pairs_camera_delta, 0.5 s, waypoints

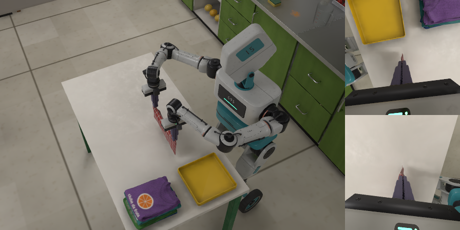R -100 -60 2105, 2 64 77, 91 -34 26, 2. L 11 123 1951, 1 64 77, -91 33 -26, 2. Base. Camera 2557, -1 -64 -77

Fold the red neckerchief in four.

R: position x=-1 y=-1 z=+1 rotation rx=+0.3 ry=-0.1 rz=+0.1 grip=+3 | L: position x=+1 y=+1 z=+0 rotation rx=-0.2 ry=+0.1 rz=-0.2 grip=-2 | base forward=+0 left=+0 turn_left=+0.0
